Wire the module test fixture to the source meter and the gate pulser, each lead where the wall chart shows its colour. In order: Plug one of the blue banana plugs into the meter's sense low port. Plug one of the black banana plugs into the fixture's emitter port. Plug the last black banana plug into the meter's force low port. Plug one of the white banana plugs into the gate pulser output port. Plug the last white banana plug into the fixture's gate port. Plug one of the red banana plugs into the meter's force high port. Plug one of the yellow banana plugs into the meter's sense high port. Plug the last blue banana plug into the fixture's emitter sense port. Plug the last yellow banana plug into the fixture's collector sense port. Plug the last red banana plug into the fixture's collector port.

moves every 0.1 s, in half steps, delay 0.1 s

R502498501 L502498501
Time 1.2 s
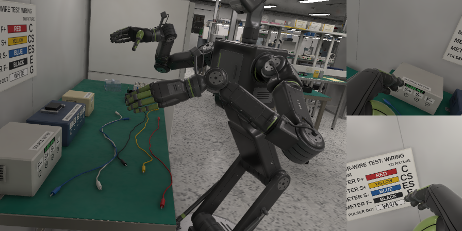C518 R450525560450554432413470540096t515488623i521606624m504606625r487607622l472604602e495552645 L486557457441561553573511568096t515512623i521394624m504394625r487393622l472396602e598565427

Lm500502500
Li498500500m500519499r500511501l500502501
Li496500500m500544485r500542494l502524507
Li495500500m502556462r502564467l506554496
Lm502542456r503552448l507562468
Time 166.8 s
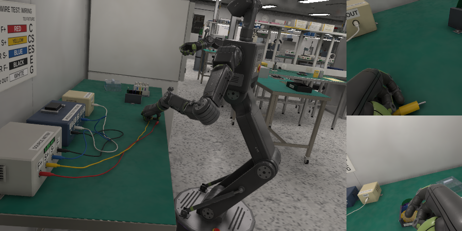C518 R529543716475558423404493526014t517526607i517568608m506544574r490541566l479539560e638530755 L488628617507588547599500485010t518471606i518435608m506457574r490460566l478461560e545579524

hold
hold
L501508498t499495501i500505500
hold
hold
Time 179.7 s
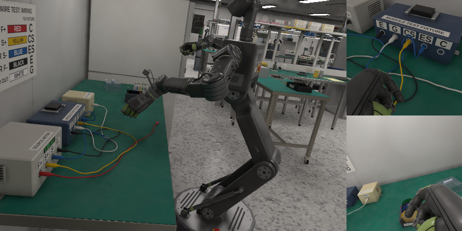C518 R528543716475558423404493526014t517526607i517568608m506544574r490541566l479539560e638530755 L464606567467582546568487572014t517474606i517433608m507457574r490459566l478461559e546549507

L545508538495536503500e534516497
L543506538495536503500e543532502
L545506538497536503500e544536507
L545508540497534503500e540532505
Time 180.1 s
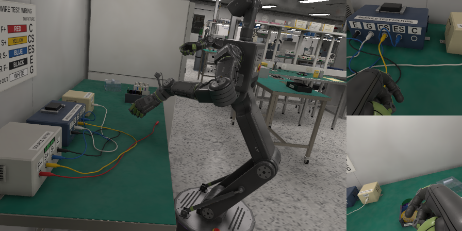C518 R528543716475558423404493526014t517526607i517568608m506544574r490541566l479539560e638530755 L474608576478584551586491551014t517474606i517433608m507457574r490459566l478461559e554553506

L543508539494534505500e534528506
L543506539494536505500e531524507
L541510537495536503500e529522506
L541512537495536503500e523520507
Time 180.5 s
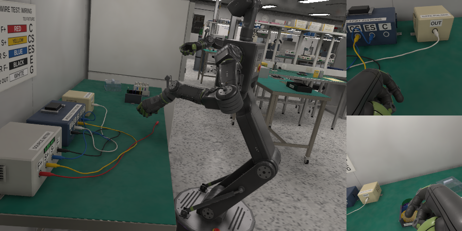C518 R529543716475558423404493526014t517526607i517568608m506544574r490541566l479539560e638530755 L484610584490585552596495527014t517474606i517433608m507457574r490459566l478461559e562559508

L538514534495536503500e513512504
L535518531494536505500e504504501
L531524528494534505500e496498499
L524528524497534503500e487498500
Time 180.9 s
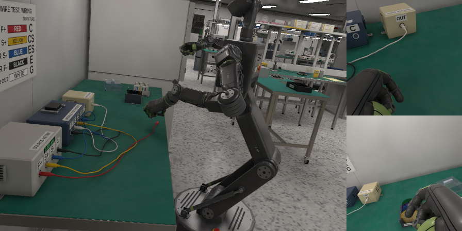C518 R529543716475558423404493526014t517526607i517568608m506544574r490541566l479539560e638530755 L493614592501587549600499500014t517474606i517433608m507457574r490459566l478461559e565562509

L519528520498530501500
L514524515498524501500
L508512509498514501500
hold
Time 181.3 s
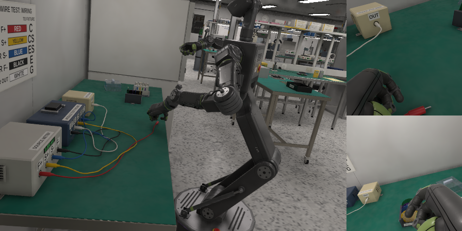C518 R529543716475558423404493526014t517526607i517568608m506544574r490541566l479539560e638530755 L497619596510588546598500480014t517474606i517433608m507457574r490459566l478461559e561561508

hold
L501500498
hold
L500502500t500496500i500504500
L497512510t500496499i500504499
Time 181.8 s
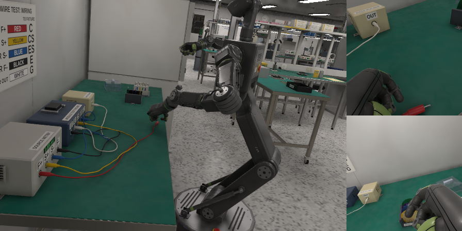C518 R529543716475558423404493526014t517526607i517568608m506544574r490541566l479539560e638530755 L497620596510588546598500479014t517474606i517433608m507457574r490459566l478461559e560560508

L496526515500498500500t500496500i500503500
L496532515t500496499i500504499m500500499
L497530512t500499501i500500501m500500501
L498524508t500498499i500504499m500500499
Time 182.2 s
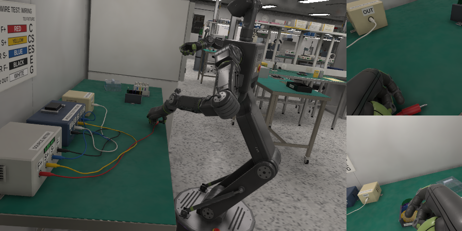C518 R529543716475558423404493526014t517526607i517568608m506544574r490541566l479539560e638530755 L496625599509588546598500480007t517469606i518437607m507457573r490459566l478461559e560566511

L499518502t500501501i500499501m500500501
L501510498i500499500
L501504498
Lt500502501
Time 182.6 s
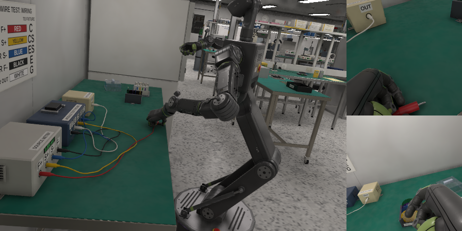C518 R529543716475558423404493526014t517526607i517568608m506544574r490541566l479539560e638530755 L496628599509588546598500480006t518468606i518438607m507457574r490459566l478461559e560568513

Li499498501
hold
Lt499503502
Lt499497501i500503501
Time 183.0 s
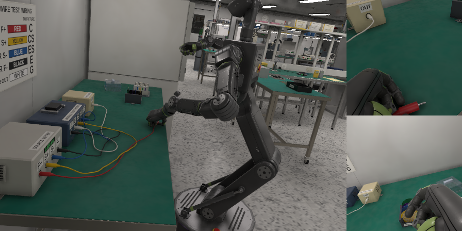C518 R529543716475558423404493526014t517526607i517568608m506544574r490541566l479539560e638530755 L496628599509588546598500480006t518468605i518438607m507457574r490459566l478461559e560569513

Li500504501
L501506498
Lt500496500i501505500
Li501505500
Lt500498500i501505500
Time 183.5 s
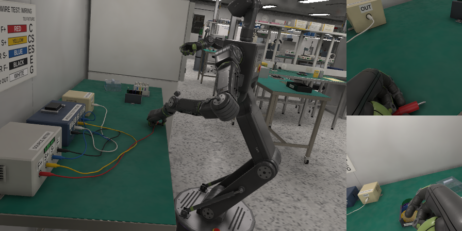C518 R529543716475558423404492526014t517526607i517568608m506544574r490541566l479539560e638530755 L496628599509588546598501480004t518467606i518441608m507457574r490459566l478461559e560568512

Lt500499499i500502498
Lt500495497i501505496m500500497r500500498l500500498
Lt500491495i501508495r500500497l501500497
Lt500492496i501507496m500500497
